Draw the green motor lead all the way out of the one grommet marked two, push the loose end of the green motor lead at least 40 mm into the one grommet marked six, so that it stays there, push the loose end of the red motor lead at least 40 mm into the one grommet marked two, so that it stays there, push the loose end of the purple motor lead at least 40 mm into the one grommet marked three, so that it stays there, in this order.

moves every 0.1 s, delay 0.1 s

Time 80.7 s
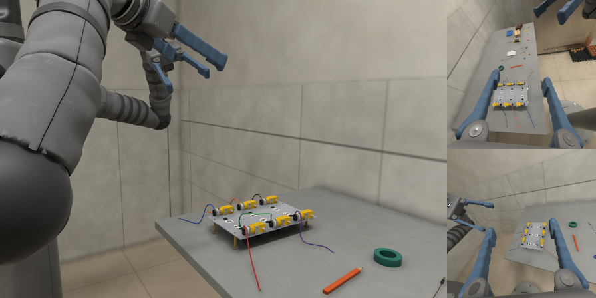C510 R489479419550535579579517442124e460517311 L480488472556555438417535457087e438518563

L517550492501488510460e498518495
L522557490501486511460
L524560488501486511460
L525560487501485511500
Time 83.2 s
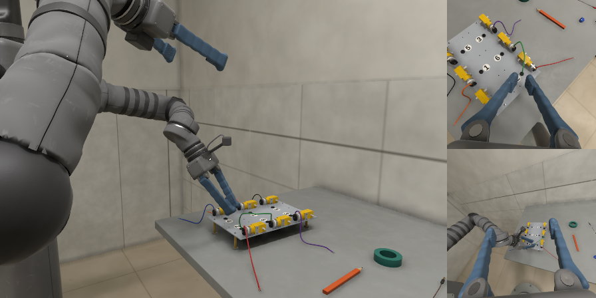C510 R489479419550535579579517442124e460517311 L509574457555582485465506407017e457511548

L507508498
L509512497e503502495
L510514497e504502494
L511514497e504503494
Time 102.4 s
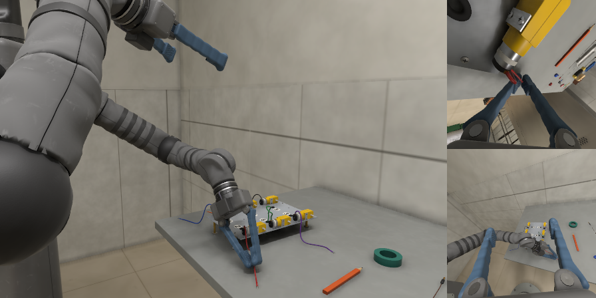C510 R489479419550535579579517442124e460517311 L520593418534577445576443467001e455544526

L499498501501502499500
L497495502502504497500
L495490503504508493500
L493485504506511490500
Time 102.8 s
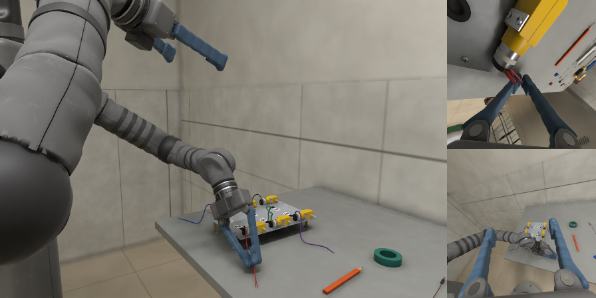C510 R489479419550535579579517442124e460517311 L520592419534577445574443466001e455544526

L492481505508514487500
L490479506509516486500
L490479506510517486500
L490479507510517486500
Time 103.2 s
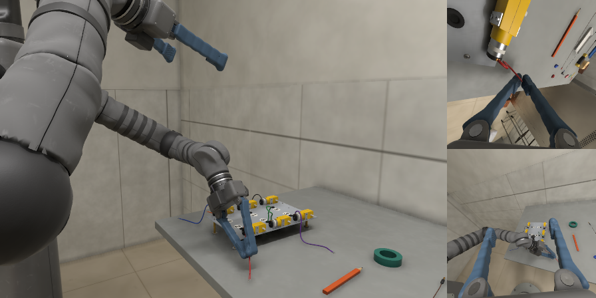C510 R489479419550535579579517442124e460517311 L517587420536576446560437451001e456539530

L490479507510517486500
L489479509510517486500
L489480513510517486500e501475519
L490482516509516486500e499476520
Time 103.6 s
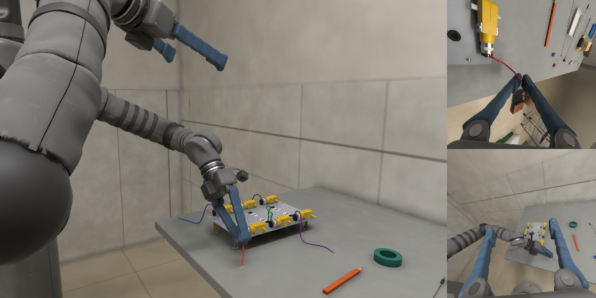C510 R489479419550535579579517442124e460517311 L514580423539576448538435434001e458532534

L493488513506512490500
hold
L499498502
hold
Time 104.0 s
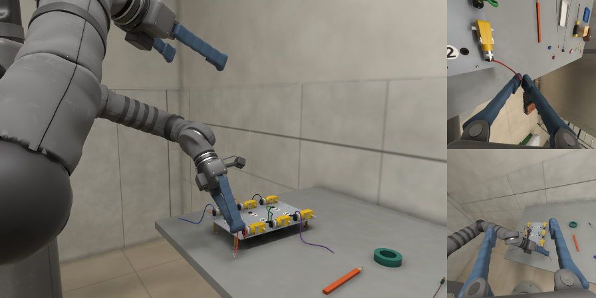C510 R489479419550535579579517442124e460517311 L511575427541575448519437425001e457526540

hold
hold
L497494508503505496500
L493489515507510491500
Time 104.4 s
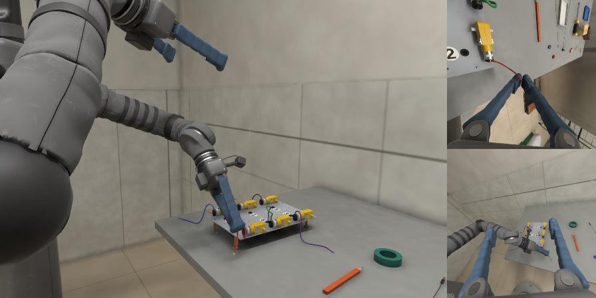C510 R489479419550535579579517442124e460517311 L511575427541575448519437425001e457526540

L491484521509515487500
L489483522510517486500
L490484523510517486500
L491485523510517486500
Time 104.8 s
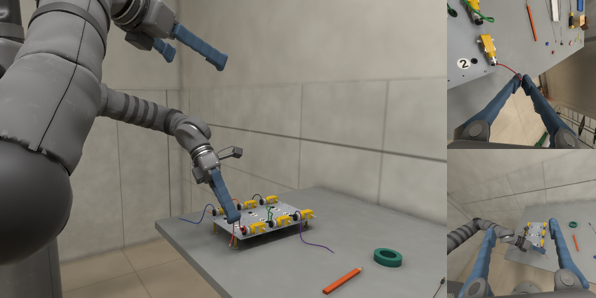C510 R489479419550535579579517442124e460517311 L509571433543574448500443418001e455521546

L493487523509517486500
L496490522509517486500
L498492521509517485500e486481520
L499494520510517485500
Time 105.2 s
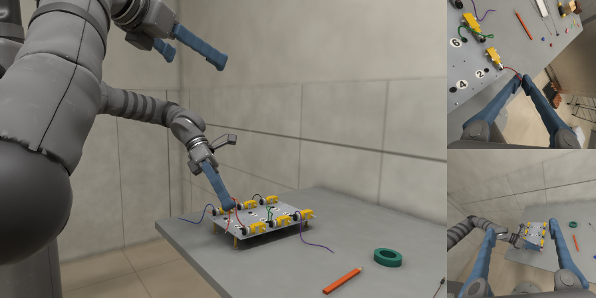C510 R489479419550535579579517442124e460517311 L507566440545572447475454415001e451514554

L500494520510517485500
L501495520510517486500
L503497519509517486500
L505498516509517486500
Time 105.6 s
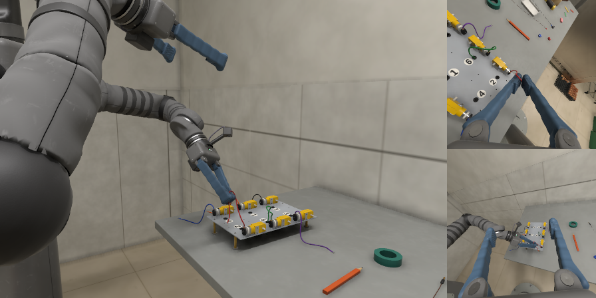C510 R489479419550535579579517442124e460517311 L507564447547570447452470418001e446508559

L508501515509517486500
L510501513510517486500
L512503513510517485500
L511503511510517485500
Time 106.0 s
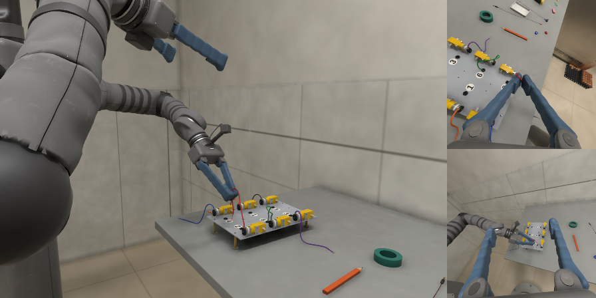C510 R489479419550535579579517442124e460517311 L509564452548568444433488427001e443505563

L509505509509516485500
L507507507509516486500e500492501
L505508504509516486500e501492500
L504508502509515487500
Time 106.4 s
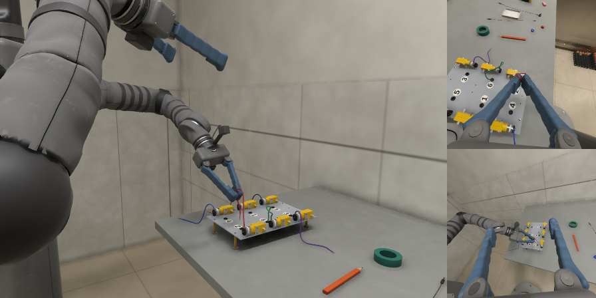C510 R489479419550535579579517442124e460517311 L512566455548566442419508441001e442503564

L503507501507512490500
L502506500505509492500
L501504500
L500503500
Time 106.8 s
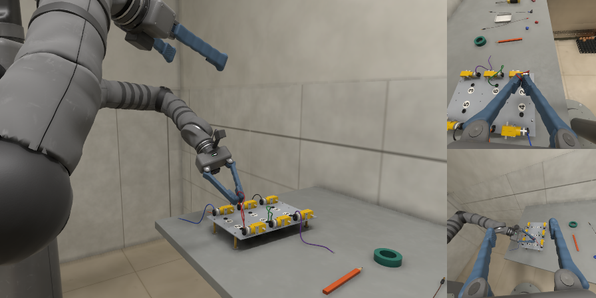C510 R489479419550535579579517442124e460517311 L513568456548565441414523455001e442501564

L500502500
hold
hold
hold
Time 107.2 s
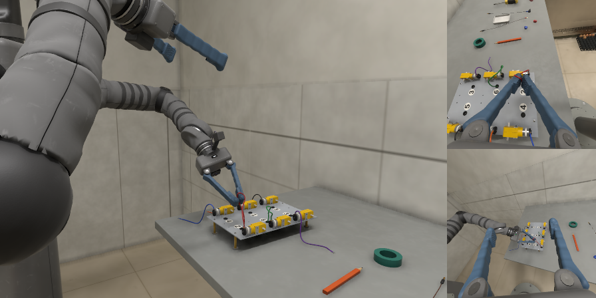C510 R489479419550535579579517442124e460517311 L513569456548564440413525457001e442501564

hold
hold
hold
hold
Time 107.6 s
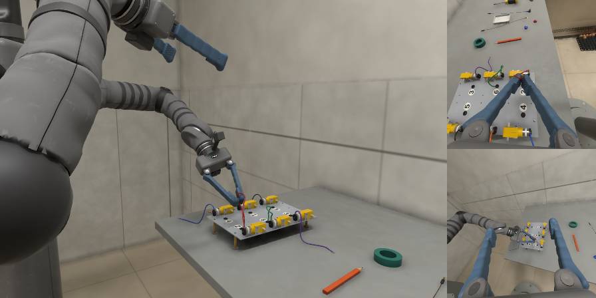C510 R489479419550535579579517442124e460517311 L513569456548564440413525457001e442501564

L498502501
L496504501
L495505501
L495505501
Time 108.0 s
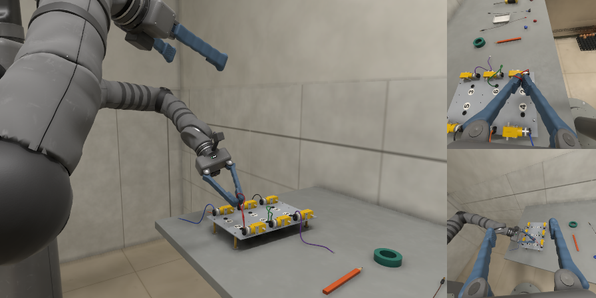C510 R489479419550535579579517442124e460517311 L513569456548564440413525457001e442502564

L496504501
L498504501
hold
hold
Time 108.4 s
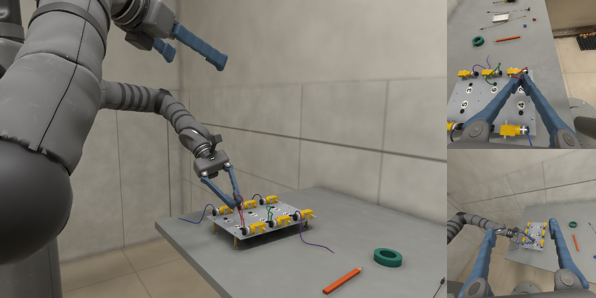C510 R489479419550535579579517442124e460517311 L511571456548564440413525457001e441503564

hold
hold
hold
L501501499
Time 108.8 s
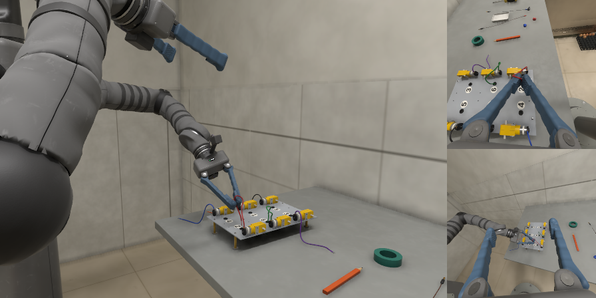C510 R489479419550535579579517442124e460517311 L511571456548564440413525457001e441503564

hold
L501502500
L500503500
L500504500
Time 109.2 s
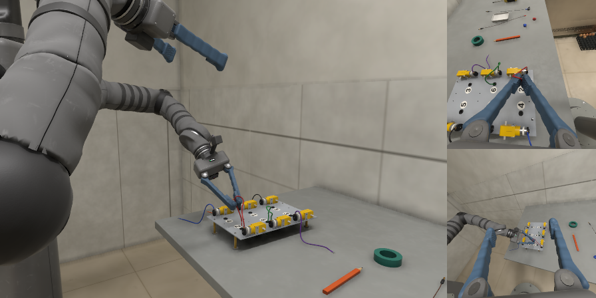C510 R489479419550535579579517442124e460517311 L512571456548564440413525457001e441503564

L500503500
hold
hold
hold
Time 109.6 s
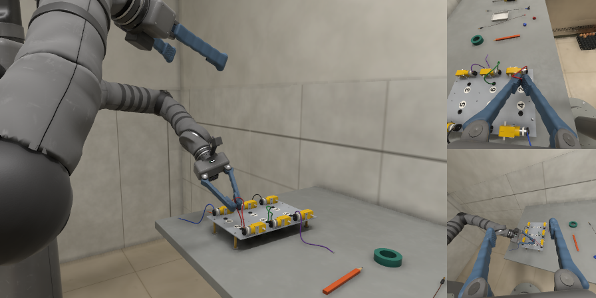C510 R489479419550535579579517442124e460517311 L512573456548564440413525457001e441504564

L500503500502500500500
L500506499503500501500
L501508498504500501500
L501508498504500501500
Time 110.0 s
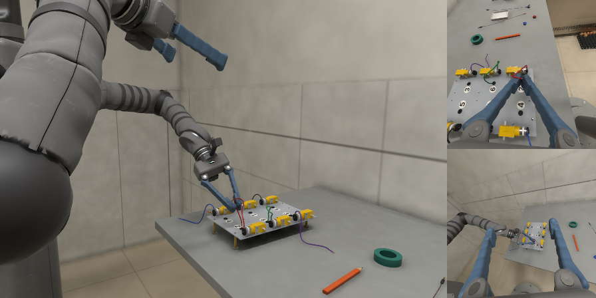C510 R489479419550535579579517442124e460517311 L512573456548565441413526457001e442504564

L501506498
hold
hold
hold
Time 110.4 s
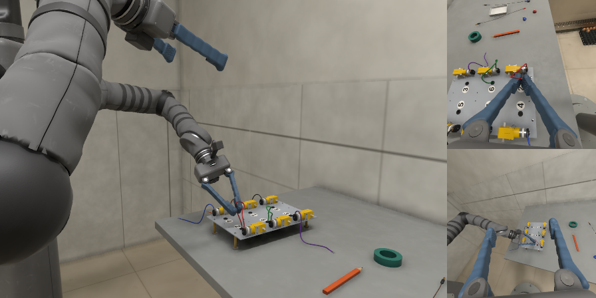C510 R489479419550535579579517442124e460517311 L512575455547568444413526458001e444504562

L500500501
L500501501
L500504501
L500508500500500501500
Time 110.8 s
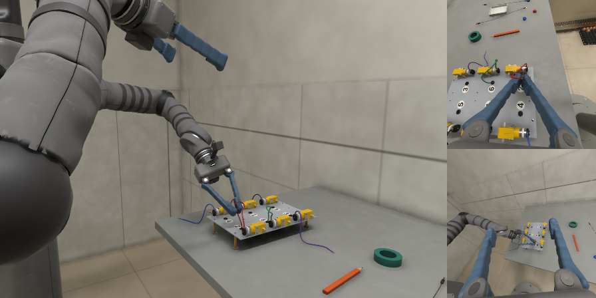C510 R489479419550535579579517442124e460517311 L512576456547568444413526458001e444504562

L501511499501500504500
L502511499502501507500e513488490
L505511499503500510500e520481485
L506511499505499513500
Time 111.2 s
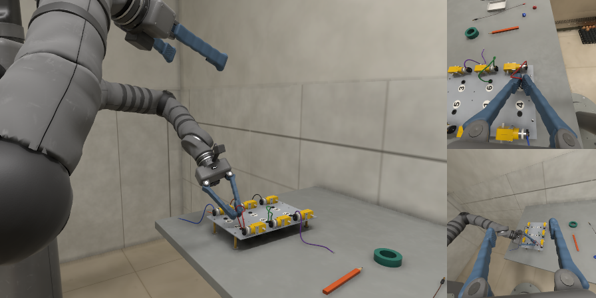C510 R489479419550535579579517441124e460517311 L512579456545570444412523459001e446504561

L505512499506498513500
L504510498506499512500
L502507498504499509500
hold
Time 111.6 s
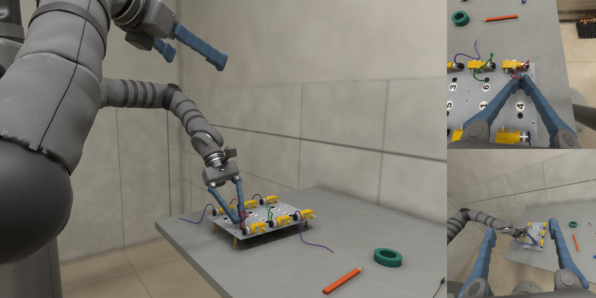C510 R489479419550535579579517441124e460517311 L514582455535578449410513459001e453498555

hold
hold
hold
L500500500500500500517
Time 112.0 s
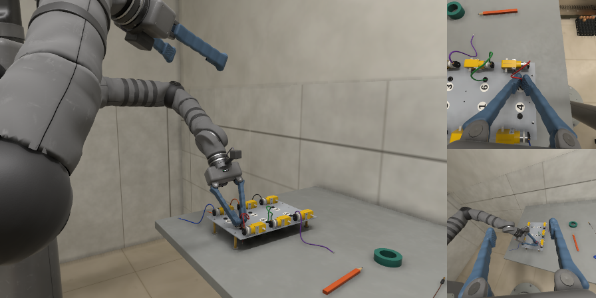C510 R489479419550535579579517442124e460517311 L514583455532581450410510458001e455496553

hold
hold
hold
hold
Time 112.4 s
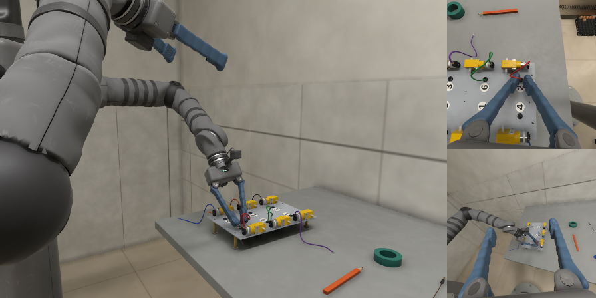C510 R489479419550535579579517442124e460517311 L514583455532581450410510458016e455496553

hold
L500500501
L498499503
L495496506
L490490511
L486484515
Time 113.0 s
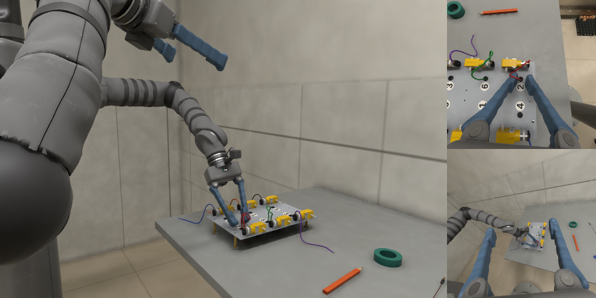C510 R489479419550535579579517442124e460517311 L514583456532581450410510458017e454496554

L489477516501498502500
L496472513502495504500
L512469507503491507500
L527470501503487510500
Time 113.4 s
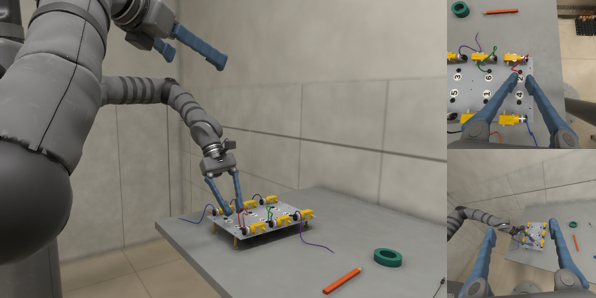C510 R489479419550535579579517442124e460517311 L510576460532582452410509456017e449492558

L541475496504484511500e527477470
L549481493504482512500e533480461
L552488492504482511500
L551493491504483510500
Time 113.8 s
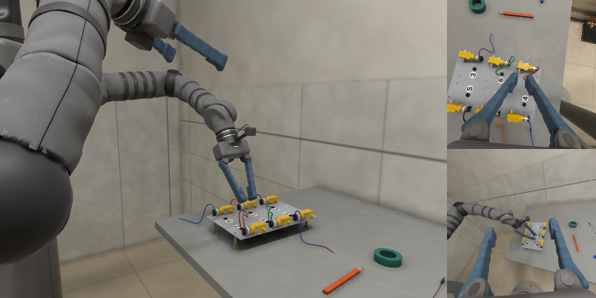C510 R489479419550535579579517441124e460517311 L521568460529587460418501442017e456485551

L541497493503487507500
L530499495502487506500
L517500498497476509500
L508500499491461513500
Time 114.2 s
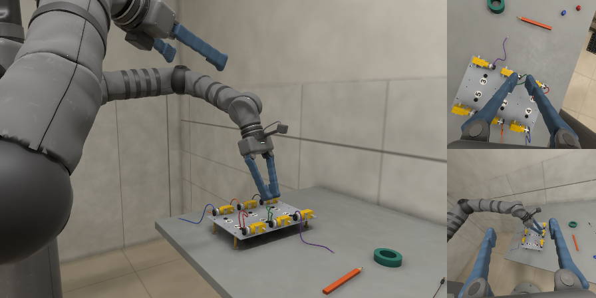C510 R489479419550535579579517441124e460516311 L536566457526591468429495429017e465483538

L503500499486449516500
L501500500484444518500
L500500500483442519500e499503502
L500500501484442519500
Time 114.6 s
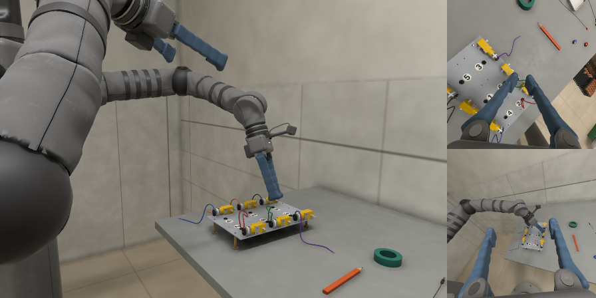C510 R489479419550535579579517442124e460517311 L538566457526592470474476406017e466485536

L500500500484442519500
L500500500484442519500
L500500500483441519500
L500500500483441519500
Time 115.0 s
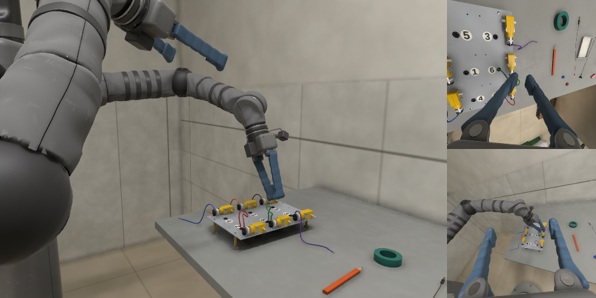C510 R489479419550535579579517442124e460517311 L538566457526592470543461418017e466486536

L500500500483442519500
L500500499483442519500
L500500500484442519500
L501499500485444518500e501504499
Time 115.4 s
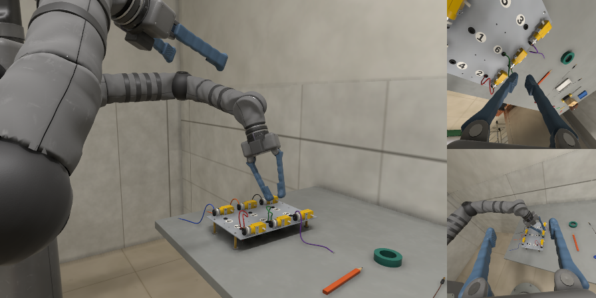C510 R489479419550535579579517442124e460517311 L538566457526592469590465472017e466489537

L507500499489458514500e504502493
L515501497495473510500
L528504495500481508500
L539509494504483507500
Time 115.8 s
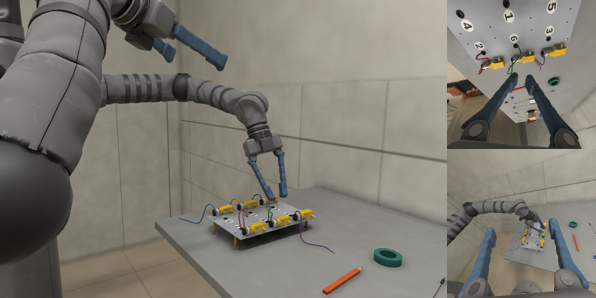C510 R489479420550535579579517442124e460517311 L540566457526592471595482526017e467490536

L542520494505481508500
L540532494506480508500
L532545496506481507500
L524552497506482505500
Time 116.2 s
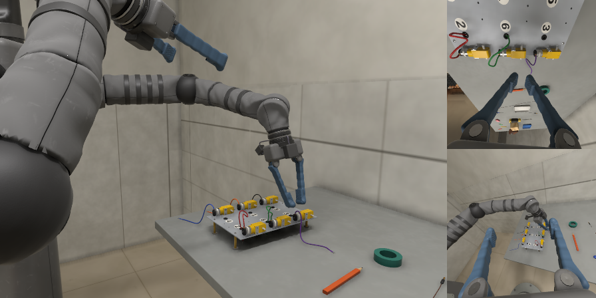C510 R489479419551536579579517441124e460516311 L553571455521596480589490545017e474493518

L515547498505486503500
L508536499504490502500
L504522500
hold
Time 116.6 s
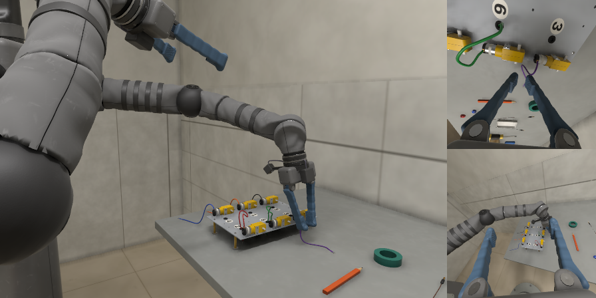C510 R489479419550535579579517441124e460516311 L559587454518598488580492559017e477502502

hold
hold
hold
L499502502
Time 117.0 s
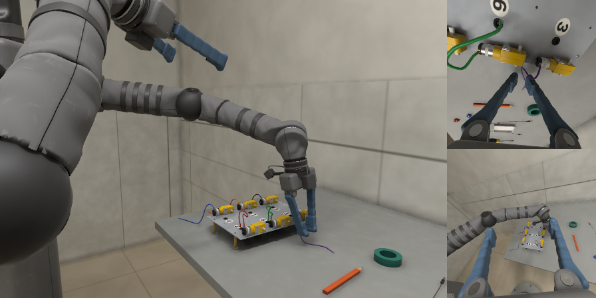C510 R489479419550535579579517442124e460517311 L559589454518598490579491560017e477504500

L498505503
L495510506
L494514507
L494513507
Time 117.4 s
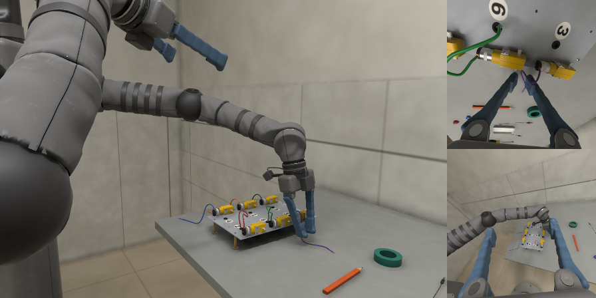C510 R489479419550535579579517442124e460517311 L559591455519598490579491560017e477504502

L495510505
L497506503
hold
hold
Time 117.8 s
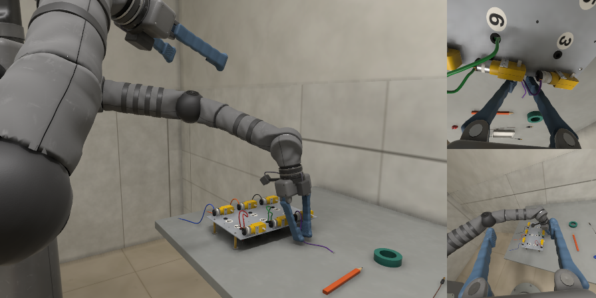C510 R489479419550535579579517442124e460517311 L557595457519598490579491560017e477506504

L500500500500500500482
hold
hold
hold
hold
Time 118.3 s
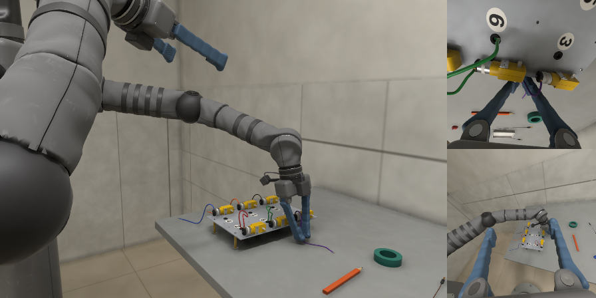C510 R489479419550535579579517442124e460517311 L557595457519598490579491560001e477506504

hold
L500499500
L500494500499500499500
L500488499
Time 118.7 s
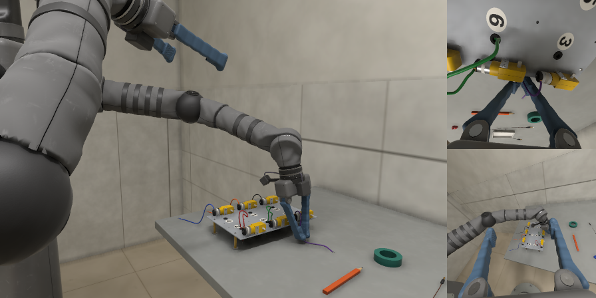C510 R489479419550535579579517442124e460517311 L557595457519598490579491560001e477506505

L499477499498500497500
L498469499497500496500
L495463502497500496500
L493463504497500496500
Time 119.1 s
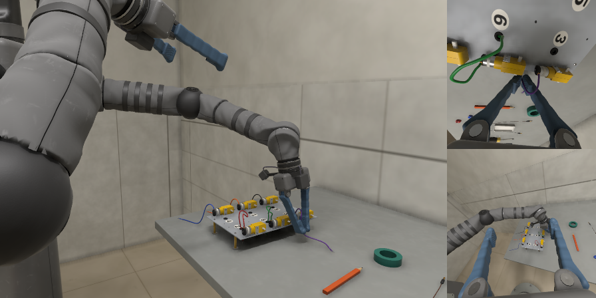C510 R489479419550535579579517442124e460517311 L557588456521597488579490560001e476502509

L492468504497500497500
L493476504498500498525
L496485501
hold
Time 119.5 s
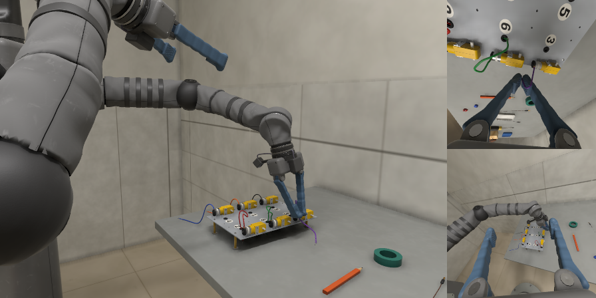C510 R489479420550535579579517442124e460517311 L554579458525596485578489561001e474496518

L500488496500500499500
hold
hold
L503491498
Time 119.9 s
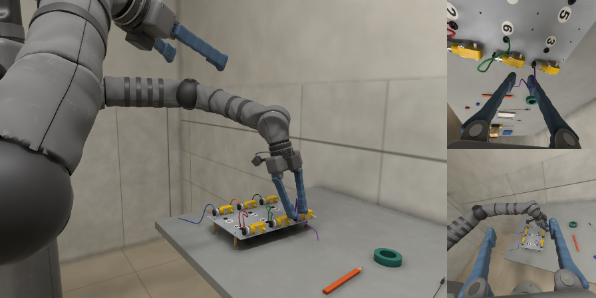C510 R489479420550535579579517442124e460517311 L554578458525595484578490561026e474496520

L507493498
L512494498
L512494498
L511495498
